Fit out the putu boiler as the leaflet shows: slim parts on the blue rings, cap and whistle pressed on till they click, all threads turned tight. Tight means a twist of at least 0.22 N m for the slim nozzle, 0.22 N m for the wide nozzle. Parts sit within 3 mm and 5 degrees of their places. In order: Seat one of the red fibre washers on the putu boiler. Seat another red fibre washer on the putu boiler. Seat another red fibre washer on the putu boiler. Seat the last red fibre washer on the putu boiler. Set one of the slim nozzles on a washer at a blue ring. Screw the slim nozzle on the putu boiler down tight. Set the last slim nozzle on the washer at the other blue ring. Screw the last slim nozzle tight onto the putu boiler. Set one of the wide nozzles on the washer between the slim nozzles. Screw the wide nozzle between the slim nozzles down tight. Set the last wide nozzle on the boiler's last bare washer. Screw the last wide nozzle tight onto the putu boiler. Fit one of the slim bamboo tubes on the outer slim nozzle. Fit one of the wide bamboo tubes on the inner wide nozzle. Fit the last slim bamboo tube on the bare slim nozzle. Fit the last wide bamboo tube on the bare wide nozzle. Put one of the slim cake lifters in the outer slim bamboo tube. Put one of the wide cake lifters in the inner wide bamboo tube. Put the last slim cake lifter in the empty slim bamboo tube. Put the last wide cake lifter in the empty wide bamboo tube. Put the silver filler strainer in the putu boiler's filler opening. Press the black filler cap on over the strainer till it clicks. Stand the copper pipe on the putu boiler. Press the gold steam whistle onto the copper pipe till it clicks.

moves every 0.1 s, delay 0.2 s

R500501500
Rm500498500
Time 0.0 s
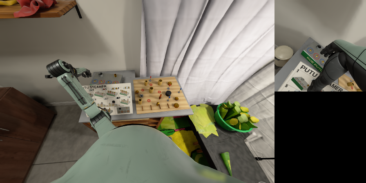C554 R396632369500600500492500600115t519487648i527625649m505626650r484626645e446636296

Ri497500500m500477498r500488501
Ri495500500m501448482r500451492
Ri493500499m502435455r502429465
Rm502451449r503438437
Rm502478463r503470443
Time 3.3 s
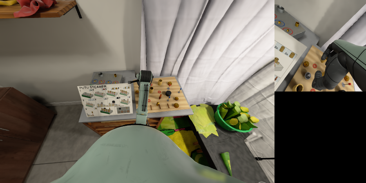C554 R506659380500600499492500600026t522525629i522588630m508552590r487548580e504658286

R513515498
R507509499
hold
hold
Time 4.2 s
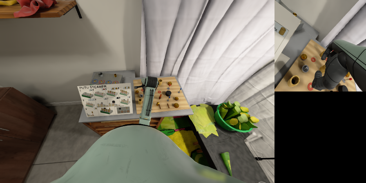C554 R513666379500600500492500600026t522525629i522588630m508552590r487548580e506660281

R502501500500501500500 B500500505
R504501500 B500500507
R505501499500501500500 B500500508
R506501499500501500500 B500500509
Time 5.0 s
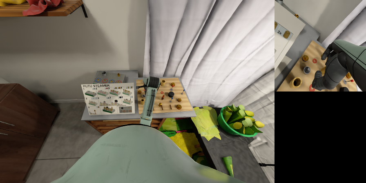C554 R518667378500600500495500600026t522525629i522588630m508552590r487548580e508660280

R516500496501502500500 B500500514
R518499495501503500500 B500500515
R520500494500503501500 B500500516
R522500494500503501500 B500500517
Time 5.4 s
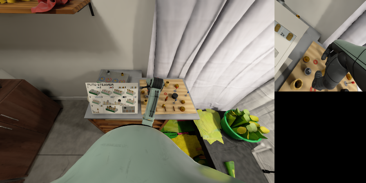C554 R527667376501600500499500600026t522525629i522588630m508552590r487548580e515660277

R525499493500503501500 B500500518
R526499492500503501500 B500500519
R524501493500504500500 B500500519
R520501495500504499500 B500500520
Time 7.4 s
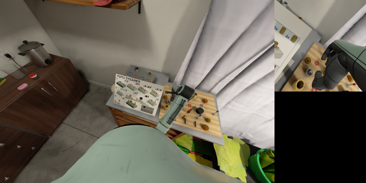C554 R576666359500600501531500595026t522525629i522588630m508552590r487548580e531658272

R522501488499505499500 B500500523
R522501487500504499500 B500500523
R521501487500504500500 B500500522
R520501487500505500500 B500500522
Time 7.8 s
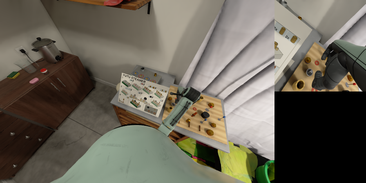C554 R584666355500600500537500593026t522525629i522588630m508552590r487548580e532658272

R519501487500505500500 B500500521
R518501487500504500500 B500500520
R518501487500504499500 B500500520
R517501487499504499500 B500500520
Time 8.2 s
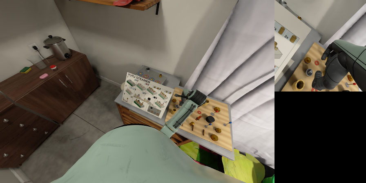C554 R592666350499600501544500590026t522525629i522588630m508552590r487548580e532658271

R515501487499504500500 B500500519
R514501488500504500500 B500500517
R513501488500503499500 B500500516
R513501488500503499500 B500500516
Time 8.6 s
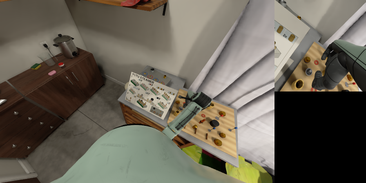C554 R597667345499600500549500587026t522525629i522588630m508552590r487548580e531658271

R514501488500504500500 B500500515
R514501488 B500500514
R514501488500503500500 B500500513
R513501488500503500500 B500500512
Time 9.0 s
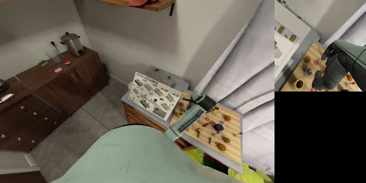C554 R604666340500600500553500585026t522525629i522588630m508552590r487548580e535658269

R512501489500503500500 B500500510
R510501491500503500500 B500500509
R508501492 B500500508
R507501493500501500500 B500500507
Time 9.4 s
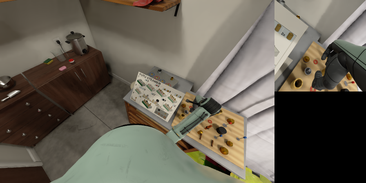C554 R608667336500600500557500582026t522525629i522588630m508552590r487548580e535657268

R506501494500502500500 B500500506
R506501494 B500500505
R505501495500501500500 B500500503
R504501496500501500500 B500500502
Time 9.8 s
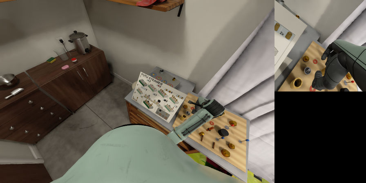C554 R611666333500600500559500581026t522525629i522588630m508552590r487548580e536657267

R505501495499501500500
R506501493499502500500 B501500500
R506501493 B502500500
R503502494 B504500500
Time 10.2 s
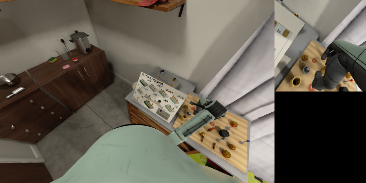C554 R613666331500600500560500580026t522525629i522588630m508552590r487548580e537657267

R501502494 B505500499
R500501494 B507500499
R501501492 B509500500
R501501490 B510500500
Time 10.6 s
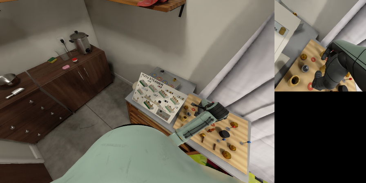C554 R614666328500600500561500579026t522525629i522588630m508552590r487548580e537657265

R501502489 B511500500
R501502488 B512500500
R501501487 B513500500
R502501486 B514500500
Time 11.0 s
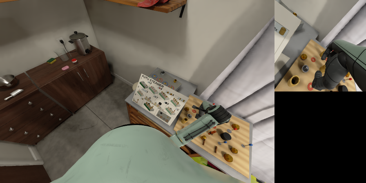C554 R614667323500600500561500579026t522525629i522588630m508552590r487548580e536658263

R502501485500500500500 B515500500
R501501485 B516500500
R501501484 B516500500
R502502484 B516500500
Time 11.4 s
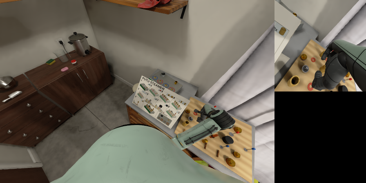C554 R615666317500600500561500579026t522525629i522588630m508552590r487548580e536659260

R502502484 B516500500
R502501484 B516500500
R502501485 B515500500
R501501485 B515500500
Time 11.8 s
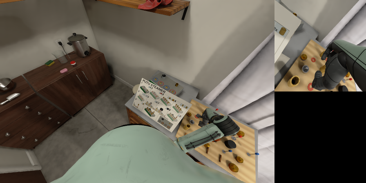C554 R615667310500600500561500579026t522525629i522588630m508552590r487548580e535660257

R501501485 B515500500
R502501487 B514500500
R501501488 B512500500
R501501488 B511500500
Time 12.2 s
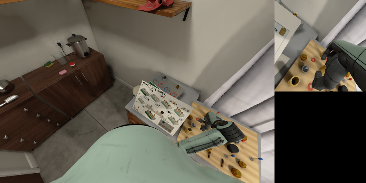C554 R616666304500600500561500579026t522525629i522588630m508552590r487548580e535660254

R501502489 B511500500
R501502490 B510500500
R501501493 B508500500
R501501494 B506500500
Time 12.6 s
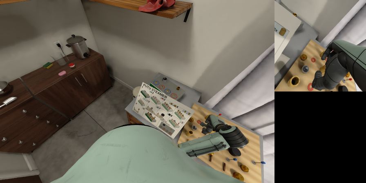C554 R616667298500600500561500579026t522525629i522588630m508552590r487548580e534660253

R501501494 B504500500
R501501496 B503500499
R501501496
hold
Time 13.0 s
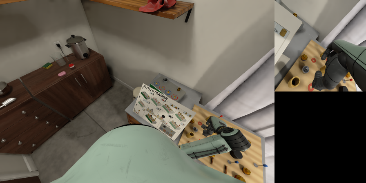C554 R616666296500600500561500579026t522525629i522588630m508552590r487548580e534660252

R500501498 B499500497
R499500500 B499500495
R499501501 B500500493
R499501503500499500500 B500500492
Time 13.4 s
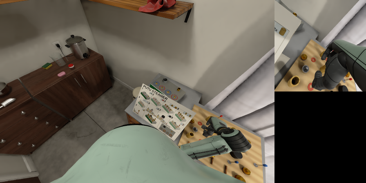C554 R616666296500600500561500579026t522525629i522588630m508552590r487548580e534661252

R498501506500498500500 B500500491
R496501507500498500500 B500500489
R495502507500498500500 B501500488
R495502508500498500500 B501500487
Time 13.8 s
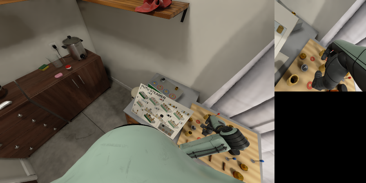C554 R615666298500600500559500580026t522525629i522588630m508552590r487548580e534661253

R494501510500498500500 B500500485
R493501511501497500500 B500500483
R492501511501497500500 B500500482
R492501512500497500500 B500500481
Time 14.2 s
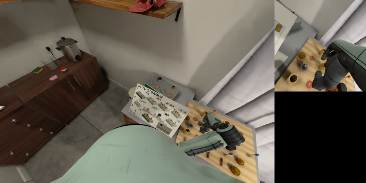C554 R612667302500600500556500583026t522525629i522588630m508552590r487548580e533661254

R491501513500496501500 B500500479
R490501514500496501500 B500500478
R489502515500496500500 B500500478
R487502515500496500500 B500500478
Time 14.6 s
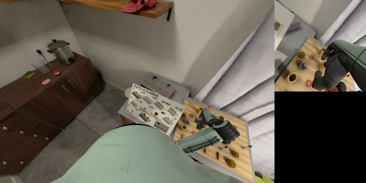C554 R607666308500600500552500586026t522525629i522588630m508552590r487548580e532661256

R487501515500496500500 B500500477
R487501516501496500500 B500500477
R486501516501495501500 B500500476
R486501516500495501500 B500500476
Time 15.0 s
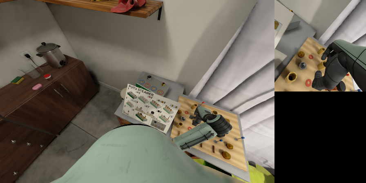C554 R601667315500600500546500589026t522525629i522588630m508552590r487548580e529662257

R486501515500496500500 B500500477
R485501515500495500500 B500500477
R484501515500495500500 B500500477
R485501514501496500500 B500500478
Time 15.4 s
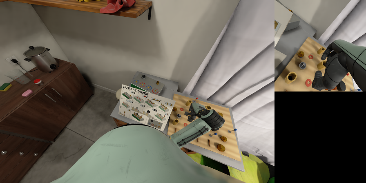C554 R594667322500600500539500592026t522525629i522588630m508552590r487548580e527662259

R485501514501496500500 B500500479
R485501514500495501500 B500500479
R486502513500495501500 B500500481
R489502513500496501500 B500500483
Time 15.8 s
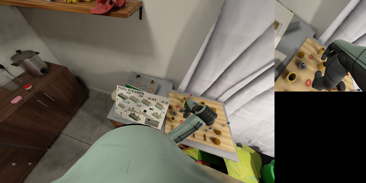C554 R589666329500600500533500594026t522525629i522588630m508552590r487548580e528662261

R494503512500496501500 B500500485
R497504511500496501500 B499500486
R498504510500497501500 B500500484
R494502508501498501500 B500500485
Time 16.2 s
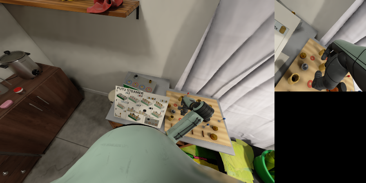C554 R588666334501600500527500596026t522525629i522588630m508552590r487548580e534661264

R490501508501497500500 B500500488
R489501507500497500500 B500500490
R492502507500498500500 B500500492
R495503506500498500500 B500500494
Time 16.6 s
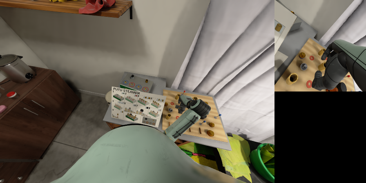C553 R584665338500600500523500597026t522525629i522588630m508552590r487548580e534661265

R495502505 B500500495
R495501504500499500500
R497501503500499500500
R499502503500499501500
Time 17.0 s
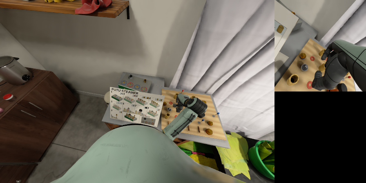C554 R580666340500600500521500598026t522525629i522588630m508552590r487548580e532661265

R500502503500499501500
hold
hold
R501502500
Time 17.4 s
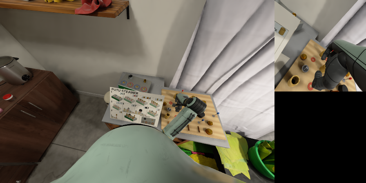C554 R579666341500600500520500598026t522525629i522588630m508552590r487548580e531661265

hold
hold
R508504501
R515506503
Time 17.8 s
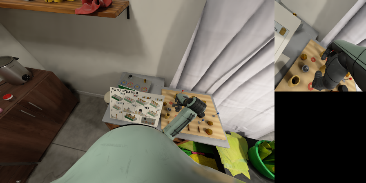C554 R579666340500600500520500598026t522525629i522588630m508552590r487548580e531661265

R524510505
R533514506
R541516508
R547518510
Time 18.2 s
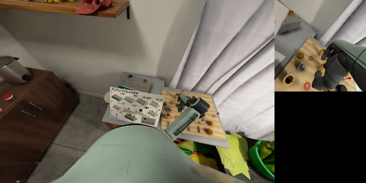C554 R589669342499600500519500598026t522525629i522588630m508552590r487548580e536659267

R550520510
R551520510
R550520510
R546520508
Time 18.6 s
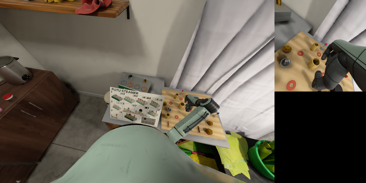C554 R610677346498600500519501598027t522525629i522588630m508552590r487548580e549653272

R537524507
R529528506
R521532504
R515533503
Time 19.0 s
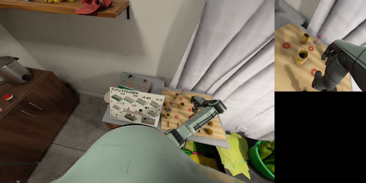C554 R624685349498600500519501598027t522525629i522588630m508552590r487548580e557648275

R510527502
R507518502
R505510502
hold
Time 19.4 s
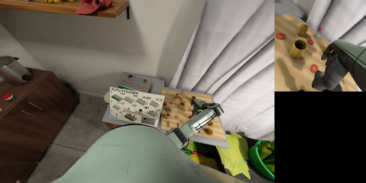C554 R630697350499600500519500598027t522525629i522588630m508552590r487548580e560645276

hold
R502503501
hold
hold
R504504502
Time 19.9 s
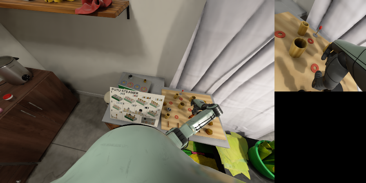C554 R630698350500600500520500598027t522525629i522588630m508552590r487548580e560645276

R505505502
hold
hold
hold
R501507502
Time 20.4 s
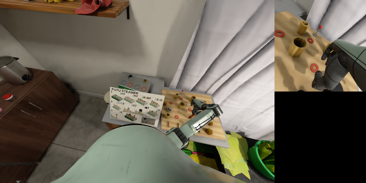C554 R631698350500600500520500598027t522525629i522588630m508552590r487548580e561645276

R500512502
R500515502
R502515502
R502514501
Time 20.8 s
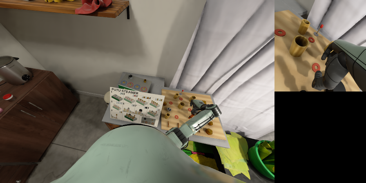C554 R630702350500600500520500598027t522525629i522588630m508552590r487548580e560645276

R503513501
R503511501
R503508502
R502507501
